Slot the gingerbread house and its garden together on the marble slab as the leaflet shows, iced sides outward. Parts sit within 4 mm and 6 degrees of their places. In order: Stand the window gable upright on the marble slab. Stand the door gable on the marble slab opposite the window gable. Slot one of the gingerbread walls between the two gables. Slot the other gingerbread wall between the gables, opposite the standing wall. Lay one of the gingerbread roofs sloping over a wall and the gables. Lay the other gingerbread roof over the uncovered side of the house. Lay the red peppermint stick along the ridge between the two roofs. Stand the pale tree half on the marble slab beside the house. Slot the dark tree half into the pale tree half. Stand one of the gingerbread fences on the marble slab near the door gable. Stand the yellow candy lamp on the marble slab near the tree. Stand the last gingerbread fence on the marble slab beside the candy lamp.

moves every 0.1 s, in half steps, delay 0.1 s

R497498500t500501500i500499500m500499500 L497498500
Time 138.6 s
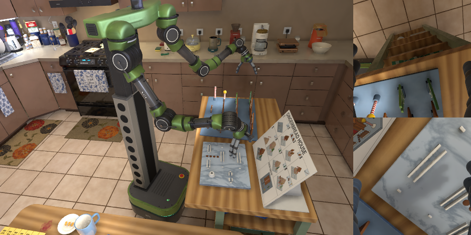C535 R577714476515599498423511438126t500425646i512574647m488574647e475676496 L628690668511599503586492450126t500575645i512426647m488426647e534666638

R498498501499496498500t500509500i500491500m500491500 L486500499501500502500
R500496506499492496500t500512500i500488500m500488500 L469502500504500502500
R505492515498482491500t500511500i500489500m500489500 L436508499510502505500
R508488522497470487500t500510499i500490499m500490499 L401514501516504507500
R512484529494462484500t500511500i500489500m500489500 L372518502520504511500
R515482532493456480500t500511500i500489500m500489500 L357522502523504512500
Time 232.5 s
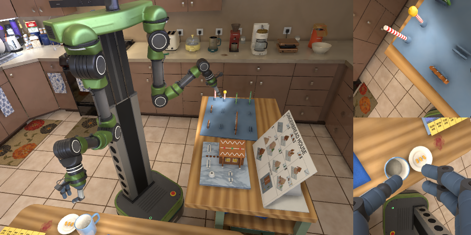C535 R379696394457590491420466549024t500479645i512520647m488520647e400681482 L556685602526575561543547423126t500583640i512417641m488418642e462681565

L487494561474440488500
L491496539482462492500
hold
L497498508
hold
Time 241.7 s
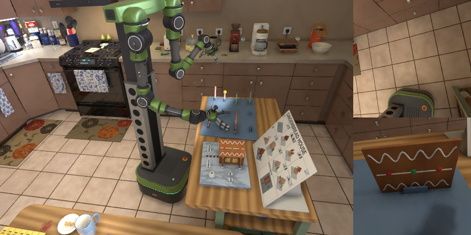C535 R575718545595524478478500403126t500411637i512587639m488587638e438681565 L560684729497583555586530459126t500583640i512417641m488418642e489681664

R545512488t500505503i500495503m500494504
R538510491t500501501i500499501m500499501
R525504495
Ri500501499m500501499
hold
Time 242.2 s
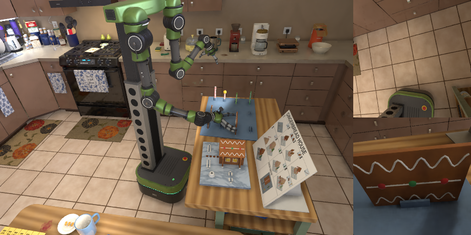C535 R583721543595524478478500403126t500414639i512584641m488584641e447681563 L560684729497583555586530459126t500583640i512417641m488418642e489681664

Rt500506503i500495503m500494503
Rt500507504i500496503m500495503
Ri500496503
Rt500504503i500495503m500496503
Rt500504502i500494503m500496502
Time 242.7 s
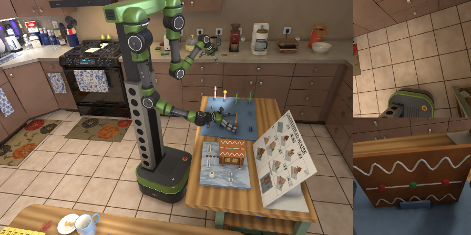C535 R583721543595524478478500403126t500420643i512580643m488580643e447681562 L560684729497583555586530459126t500583640i512417641m488418642e489681664

Rt500505503i500494503m500496503
Rt500506502i500495502m500495502
Ri500495501m500495502
Rt500502500i500501500m500494501
Ri500498501m500499501
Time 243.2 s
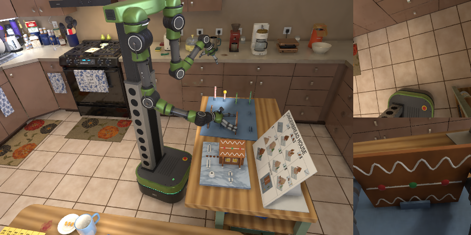C535 R583721543595524478478500403126t500426645i512574646m488574646e447681562 L560684729497583555586530459126t500583640i512417641m488418642e489681664

Rt500506502i500495502m500497501
Rt500511504i500490503m500493503
Rt500514504i500489503m500490503
Rt500513504i500490503
Rt500513504m500490503
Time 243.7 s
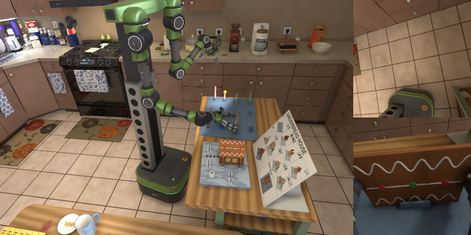C535 R583721543595524478478500403126t500427646i512573646m488573647e447681562 L560684729497583555586530459126t500583640i512417641m488418642e489681664

Ri500490503
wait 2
R499486498
R499472498
R499456498
R498448494500504503500
R493446480505512509500
R489450462510522515500
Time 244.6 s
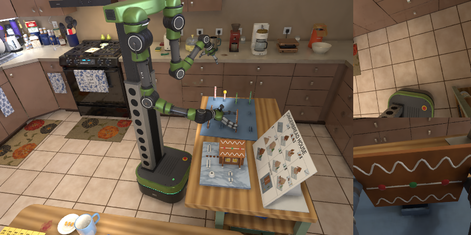C535 R583715543594525478477500403126t500427646i512573646m488573647e446681563 L560684729497583555586530459126t500583640i512417641m488418642e489681664

R483454446517532520500
R479458433518538521500
R477462430521542521500
R477466427521544521500
R477470427523544520500
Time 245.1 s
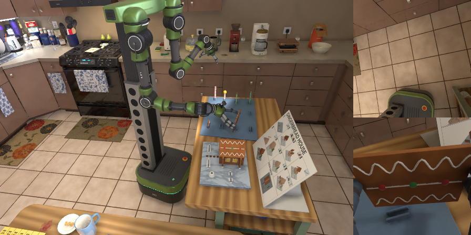C535 R580707532584540462457506410126t500427646i512573646m488573647e444681564 L560684729497583555586530459126t500583640i512417641m488418642e489681664

R477472427521544519500
R477472430521544519500
R477472430521546519500
R477474433523546517500
R478474435522548516500
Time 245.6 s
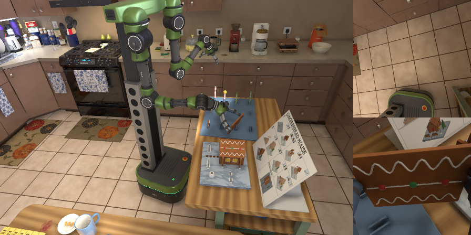C535 R576703518564556448432510427126t500427646i512573646m488573647e446681563 L560684729497583555586530459126t500583640i512417641m488418642e489681664

R478476437522548516500
R478476437520548514500
R478478440520548514500
R479478442520548514500
R479480442520548511500
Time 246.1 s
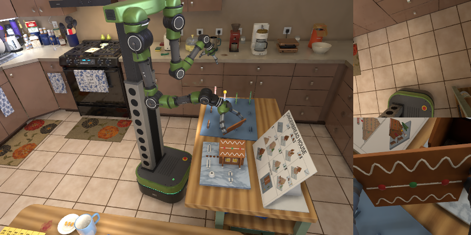C535 R571699506540569440412510453126t500427646i512573646m488573647e453681560 L560684729497583555586530459126t500583640i512417641m488418642e489681664

R482480442520548511500
R482482442519548510500
R483484443518548511500
R483488443518548511500
R484488445518548511500
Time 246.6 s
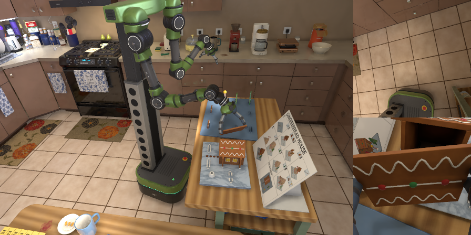C535 R567696495515579441402507484126t500427646i512573646m488573647e464679556 L560684729497583555586530459126t500583640i512417641m488418642e489681664

R484490448518548511500
R486492454513544510500
R490504467511532506500
R493518480
R495520491
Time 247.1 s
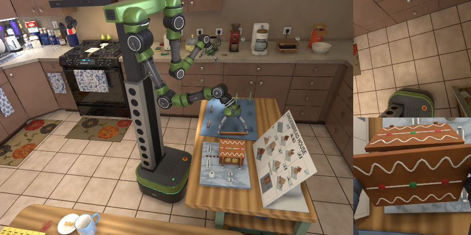C535 R565696486494585448401501513126t500427646i512573646m488573647e475675550 L560684729497583555586530459126t500583640i512417641m488418642e489681664

hold
hold
hold
hold
R497500497500502500500
R498502494503502500500
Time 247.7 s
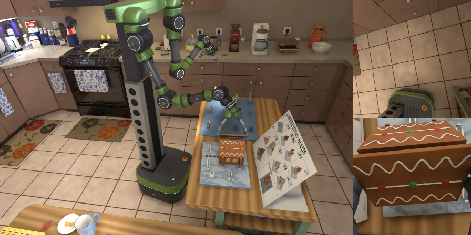C535 R564698485493586449401500514126t500427646i512573646m488573647e475675550 L560684729497583555586530459126t500583640i512417641m488418642e489681664

R496504493
R496508495
R496512498
R497516500
R498516501
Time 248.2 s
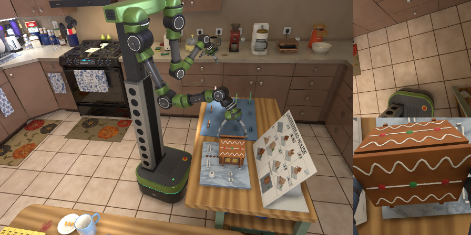C535 R564700484492586450401500515126t500427646i512573646m488573647e475675549 L560684729497583555586530459126t500583640i512417641m488418642e489681664

R498518501
R498516501
R497514500
hold
hold
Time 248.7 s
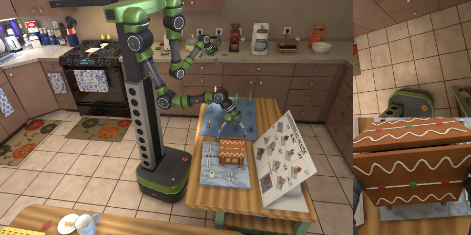C535 R564703484492586450401500515126t500427646i512573646m488573647e475675549 L560684729497583555586530459126t500583640i512417641m488418642e489681664

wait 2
Rt500506502i500495502m500496501
Rt500501500i500500501m500500501
Rt500498500i500502500m500501500
Rt500497500i500502499m500502499
Rt500496499i500503498m500503498
Rt500492496i500507496m500508495
Rt500493495i500507496m500507496
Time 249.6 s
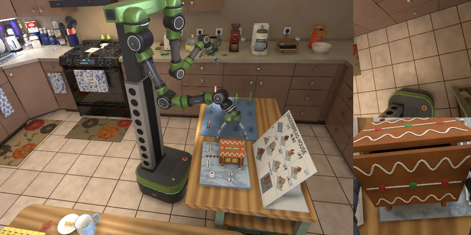C535 R564703484492586450401500515126t500423645i512577645m488576645e475675550 L560684729497583555586530459126t500583640i512417641m488418642e489681664

hold
hold
hold
R500490506t500499500
R499476514
R501460526t500505504i500491505m500492505
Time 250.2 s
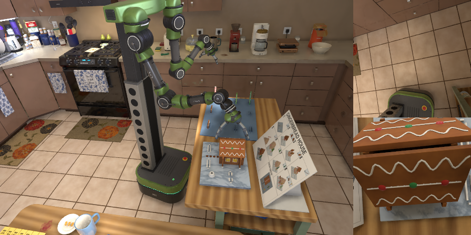C535 R564703484492586450401500515126t500417640i512583642m488582642e475675550 L560684729497583555586530459126t500583640i512417641m488418642e489681664

R502444536499496498500t500511505i500487505m500488504
R502448548499488496500t500512505m500488504
R500462561499474493500t500512503i500490502m500489502
R496482572497462490500t500512501i500487501m500487501
R494494576495456488500t500512500i500487500m500488500
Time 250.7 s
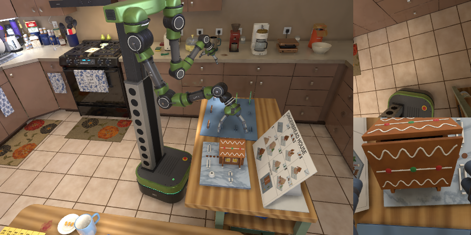C535 R565695491496586449401502510124t500428646i512570646m488569647e474676552 L560684729497583555586530459126t500583640i512417641m488418642e489681664

R494500579495452485500t500510500i500488500m500489500
R494504579495450485500t500510500i500489500m500489500
R494506579494450484500t500511500i500488500m500489500
R493510580494450484500t500510500i500488500m500489500
R492510583494450484500t500510500i500488500m500489500
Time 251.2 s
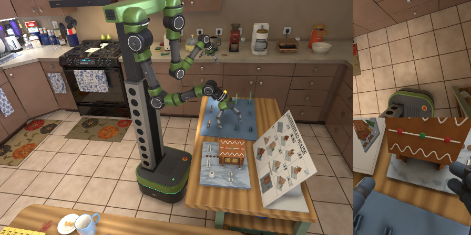C535 R565695506520584449403510479089t500445646i512551647m488551647e461680558 L560684729497583555586530459126t500583640i512417641m488418642e489681664

R491512584494450484500t500511500i500488500m500489500
R492512586494450484500t500511500i500488500m500488500
R491512587494450484500t500511500i500488500m500488500
R492512589496450483500t500512500i500488500m500488500
R492512592496450483500t500512500i500495500m500493500
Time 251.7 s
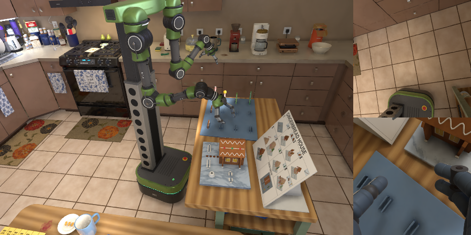C535 R565697522544578456416518448056t500461646i512534647m488535647e447681563 L560684729497583555586530459126t500583640i512417641m488418642e489681664

R492512592494450481500t500506500i500494500m500494500
R492512592493450482500t500506500m500496500
R492512592494450481500t500504499i500496499m500496499
R491512594494450481500t500502500i500499500m500499500
R491514594493452480500t500501500m500499500
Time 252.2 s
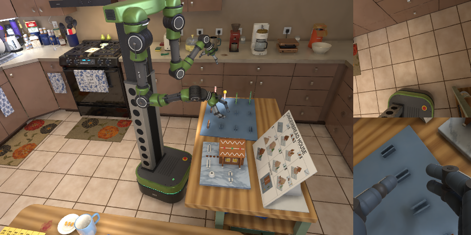C535 R564699540565571471440523423035t500473646i512525647m488525647e436681566 L560684729497583555586530459126t500583640i512417641m488418642e489681664

R490514596495452478500
R489514594495452478500
R489514594496452477500
R489516594495452475500
R489518594495452475500
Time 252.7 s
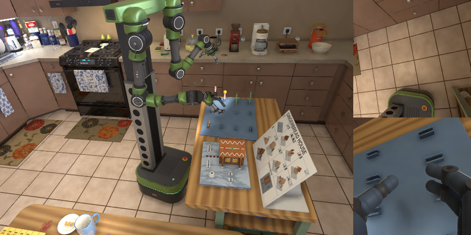C535 R563702559580560491471526408034t500474646i512525647m488524647e430680567 L560684729497583555586530459126t500583640i512417641m488418642e489681664

R489516594495452475500
R489516594496452474500
R489516594496452474500
R489518594496454474500
R487516593498454473500
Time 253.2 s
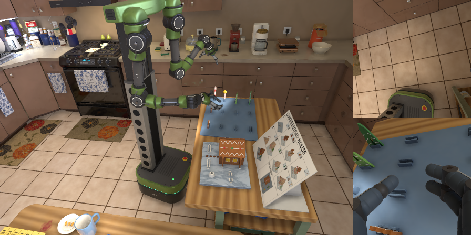C535 R562705578587546516505524403034t500474646i512525647m488524647e429680566 L560684729497583555586530459126t500583640i512417641m488418642e489681664

R486518591498454473500
R486518591499454472500
R486518591499454472500
R486520591499454472500
R486522591499454472500
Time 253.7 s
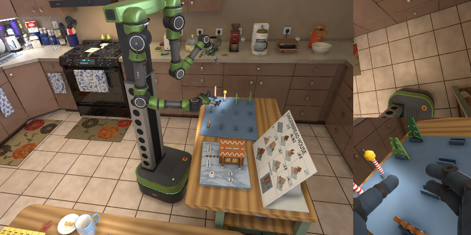C535 R560708596586531542537519409034t500474646i512525647m488524647e434681564 L560684729497583555586530459126t500583640i512417641m488418642e489681664

R486524591501454473500
R483524591501454473500
R482524589501454473500
R482522587501456473500
R483520578500460476500
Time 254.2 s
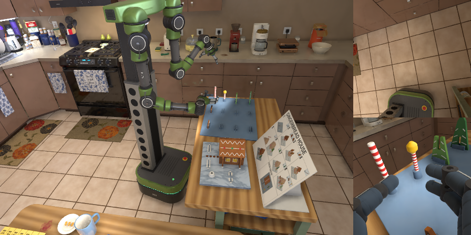C535 R557713614574516566565509425034t500474646i512525647m488524647e444681564 L560684729497583555586530459126t500583640i512417641m488418642e489681664

R485518566501468480500
R488512547501476486500
hold
hold
R497500503499498498500
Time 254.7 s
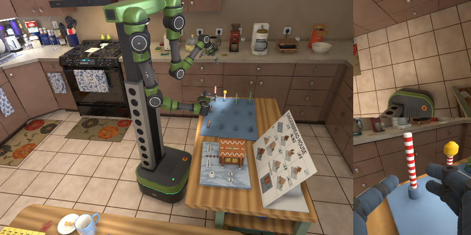C535 R555716627560507580580501440034t500474646i512525647m488524647e455681564 L560684729497583555586530459126t500583640i512417641m488418642e489681664

hold
hold
hold
R509502511
R520502523
R528504536
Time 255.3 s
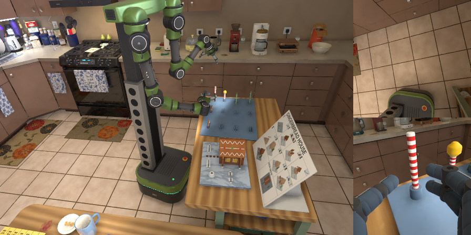C535 R555716627560507580580500440034t500474646i512525647m488524647e455681565 L560684729497583555586530459126t500583640i512417641m488418642e489681664

R532504541
R531504542
R526502536
R517500525
hold
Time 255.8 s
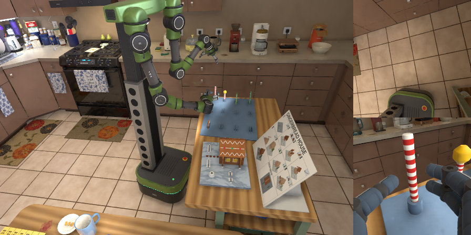C535 R561717635560507580580500440034t500474646i512525647m488524647e463679567 L560684729497583555586530459126t500583640i512417641m488418642e489681664

hold
Rt500505500i500495500m500495500
Rt500506500
Rt500506500i500495500m500495500
Rt500506500i500495500m500494500
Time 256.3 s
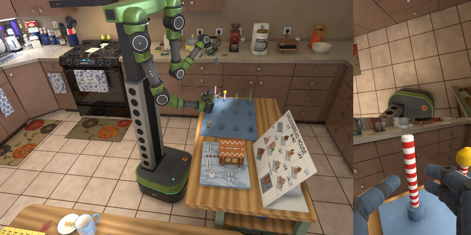C535 R562717636560507580580500440027t500478646i512522647m488521647e465679567 L560684729497583555586530459126t500583640i512417641m488418642e489681664

Rt500506500i500495500m500495500
Rt500506500i500495500m500494500
Rt500506500i500494500m500494500
Rt500506500i500494500m500494500
Rt500506500i500494500m500494500
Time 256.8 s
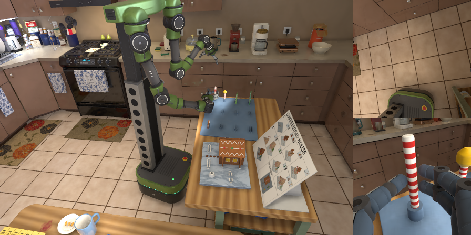C535 R562717636560507580580500440012t500486646i512515647m488514647e465679567 L560684729497583555586530459126t500583640i512417641m488418642e489681664

Rt500503499i500498499m500498499
Rt500506497i500496498m500495498
Rt500509495i500494497m500493496
Rt500510495i500493497m500492496
hold
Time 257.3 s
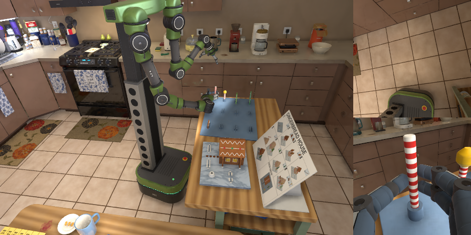C535 R562717636560507580580500440008t500488646i512513647m488513647e465679567 L560684729497583555586530459126t500583640i512417641m488418642e489681664

Rm500492497
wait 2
R497486500
R497472500
R497456500
R499448496499500498500
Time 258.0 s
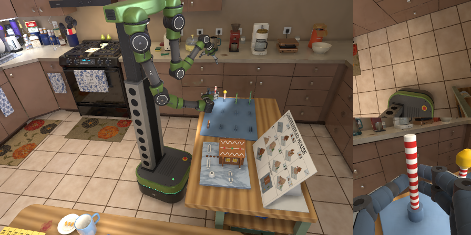C535 R562716636560507580580500440007t500489645i512513647m488513647e464679567 L560684729497583555586530459126t500583640i512417641m488418642e489681664

R501450480495496494500
R506462461485492489500
R513476436476488481500
R519484415469484476500
R523492401464482473500
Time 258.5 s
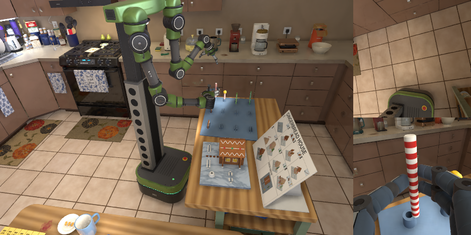C535 R563708632557509581582493443007t500489645i512513647m488513647e462680566 L560684729497583555586530459126t500583640i512417641m488418642e489681664

R524496393461482473500
R523500388460482471500
R521502387458482473500
R521506387458482473500
R521508387458482473500
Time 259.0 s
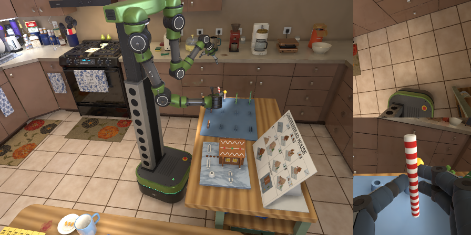C535 R567708612550520584584465458007t500489645i512513647m488513647e469678562 L560684729497583555586530459126t500583640i512417641m488418642e489681664

R521512387458482473500
R521514387457482474500
R520516388457482474500
R518516387457482474500
R514516388457480474500
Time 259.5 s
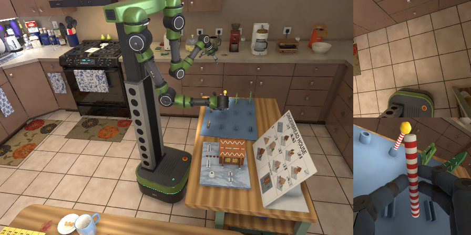C535 R572710591545535582579442481007t500489645i512513647m488513647e476676558 L560684729497583555586530459126t500583640i512417641m488418642e489681664

R513514386455480475500
R510512386456478477500t500508497i500492497
R509508384456476480500
R507502383457476481500
R503496381456474483500
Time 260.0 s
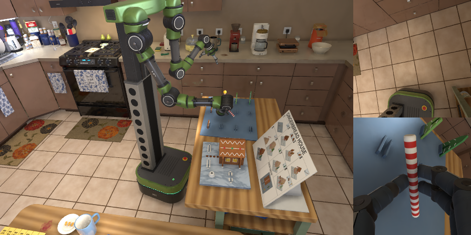C535 R575714569541550576569428510007t500489645i512513647m488513647e481673553 L560684729497583555586530459126t500583640i512417641m488418642e489681664

R502488380456474485500
R498482378454472487500
R495474378454472489500
R491470376454472492500
R488462376455472494500
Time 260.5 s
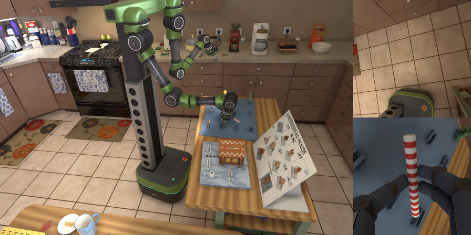C535 R575712546534567566557429542007t500489645i512513647m488513647e486670547 L560684729497583555586530459126t500583640i512417641m488418642e489681664

R484454374455472497500
R480446375455470499500
R477440375456470501500
R474434375456470504500
R474428375456472504500
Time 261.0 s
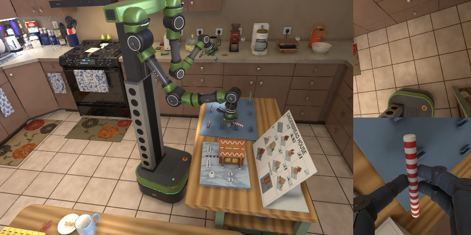C535 R572704521524583550544445571007t500489645i512513647m488513647e490667542 L560684729497583555586530459126t500583640i512417641m488418642e489681664

R471426374454472505500
R468426374456472507500
R464432373454472508500
R464440373456472507500
R465458380457472508500
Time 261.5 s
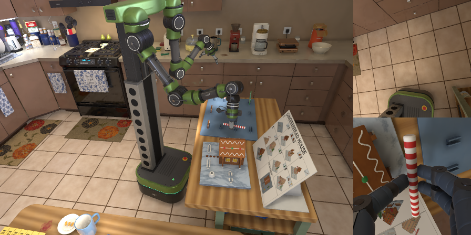C535 R567691497514595527530470591007t500489645i512513647m488513647e493663536 L560684729497583555586530459126t500583640i512417641m488418642e489681664

R467476391461474507500
R476500423473480505500
R484518453481488503500
R493522480
R496516493
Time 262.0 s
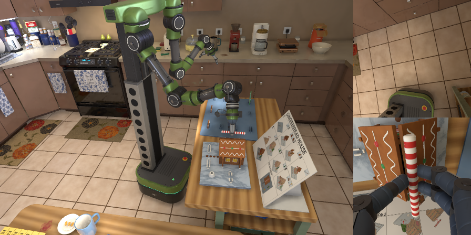C535 R561688477508599507516492598007t500489645i512513647m488513647e492663533 L560684729497583555586530459126t500583640i512417641m488418642e489681664

hold
hold
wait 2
R497500500
R496502498500498497500
R495502497499496496500
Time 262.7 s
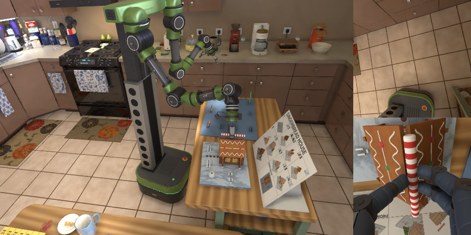C535 R561690476507600505515494599007t500489645i512513647m488513647e491663534 L560684729497583555586530459126t500583640i512417641m488418642e489681664

R495504497500496494500
R495506497
R496510498
R497512500
R497516500
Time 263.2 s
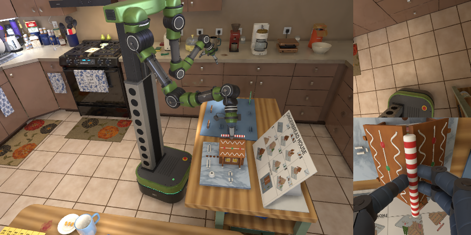C535 R561691475510599505513494599007t500489645i512513647m488513647e489664534 L560684729497583555586530459126t500583640i512417641m488418642e489681664

R497516500
R497514500
hold
hold
hold
